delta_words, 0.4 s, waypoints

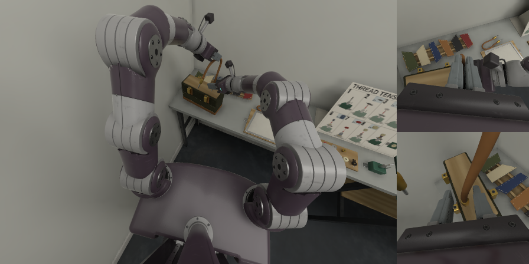R 78 570 590, -57 56 60, 74 2 68, 38. L 82 415 593, 62 67 42, 57 -1 -82, 8. Base. Camera 802, 0 89 47, 100 0 0

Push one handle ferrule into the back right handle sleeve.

R close 38 L left 1 tipaway 0 close 8 B500500500
